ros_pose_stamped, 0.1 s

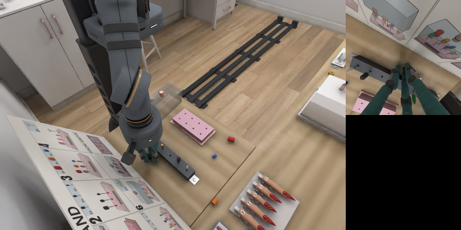R 536 -270 17, 0 0 -100, -32 -95 0, 17. Base. Camera 805 -410 577, -46 42 -78, 71 70 -4
pose: {position: {x: 0.5362, y: -0.2702, z: 0.0166}, orientation: {x: -0.987, y: 0.160, z: -0.001, w: 0.002}}
gripper: {position: 0.0167}
base: {forward: 0.0000, left: 0.0000, turn_left: 0.000}

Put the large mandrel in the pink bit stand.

pose: {position: {x: 0.5360, y: -0.2698, z: 0.0334}, orientation: {x: -0.988, y: 0.156, z: -0.003, w: 0.000}}
gripper: {position: 0.0090}
